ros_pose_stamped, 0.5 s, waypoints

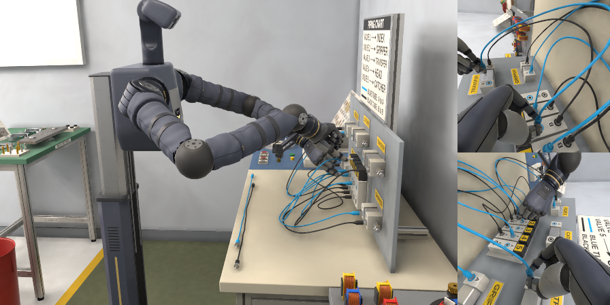R 649 -180 242, 76 -4 -65, 6 100 0, 0, tips 12 36 124, 16 58 126, 7 45 63, -10 43 56, -22 42 51. L 651 7 137, 76 4 -65, -5 100 1, 0, tips 13 -36 125, 16 -57 126, 7 -45 63, -10 -43 56, -22 -42 51. Base. Camera 473 -1475 604, -12 96 -26, 99 11 -3
right_pose: {position: {x: 0.6485, y: -0.1804, z: 0.2423}, orientation: {x: 0.025, y: 0.908, z: -0.012, w: 0.417}}
right_gripper: {position: 0.0000}
right_thumb: {thumb_x: 0.0121, thumb_y: 0.0363, thumb_z: 0.1244}
right_index: {index_x: 0.0164, index_y: 0.0575, index_z: 0.1264}
right_middle: {middle_x: 0.0067, middle_y: 0.0450, middle_z: 0.0630}
right_ring: {ring_x: -0.0103, ring_y: 0.0433, ring_z: 0.0562}
right_little: {little_x: -0.0219, little_y: 0.0416, little_z: 0.0511}
left_pose: {position: {x: 0.6508, y: 0.0071, z: 0.1375}, orientation: {x: -0.020, y: 0.909, z: 0.013, w: 0.417}}
left_gripper: {position: 0.0000}
left_thumb: {thumb_x: 0.0131, thumb_y: -0.0362, thumb_z: 0.1246}
left_index: {index_x: 0.0157, index_y: -0.0574, index_z: 0.1263}
left_middle: {middle_x: 0.0066, middle_y: -0.0448, middle_z: 0.0627}
left_ring: {ring_x: -0.0101, ring_y: -0.0427, ring_z: 0.0564}
left_little: {little_x: -0.0222, little_y: -0.0420, little_z: 0.0511}
base: {forward: 0.0000, left: 0.0000, turn_left: 0.000}

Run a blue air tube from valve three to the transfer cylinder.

right_pose: {position: {x: 0.6693, y: -0.1767, z: 0.2399}, orientation: {x: 0.002, y: 0.909, z: -0.001, w: 0.416}}
right_thumb: {thumb_x: 0.0151, thumb_y: 0.0443, thumb_z: 0.1224}
right_index: {index_x: 0.0172, index_y: 0.0491, index_z: 0.1239}
right_middle: {middle_x: 0.0067, middle_y: 0.0445, middle_z: 0.0645}
right_ring: {ring_x: -0.0103, ring_y: 0.0423, ring_z: 0.0572}
right_little: {little_x: -0.0218, little_y: 0.0416, little_z: 0.0521}
left_pose: {position: {x: 0.6697, y: -0.0001, z: 0.1232}, orientation: {x: 0.001, y: 0.909, z: 0.002, w: 0.416}}
left_thumb: {thumb_x: 0.0140, thumb_y: -0.0447, thumb_z: 0.1221}
left_index: {index_x: 0.0167, index_y: -0.0489, index_z: 0.1238}
left_middle: {middle_x: 0.0065, middle_y: -0.0447, middle_z: 0.0632}
left_ring: {ring_x: -0.0101, ring_y: -0.0433, ring_z: 0.0558}
left_little: {little_x: -0.0218, little_y: -0.0421, little_z: 0.0509}
